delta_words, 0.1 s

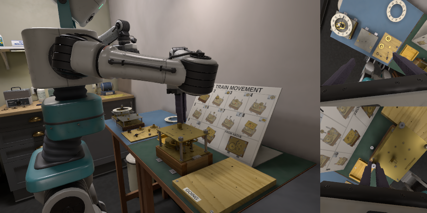R 75 223 741, 0 100 0, -59 0 -81, 14. L -185 39 1054, 0 100 0, 92 0 -40, 128. Base. Camera 357, -1 21 98, 100 7 0

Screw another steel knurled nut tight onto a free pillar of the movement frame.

R right 0 cw 26 open 15 L down 1
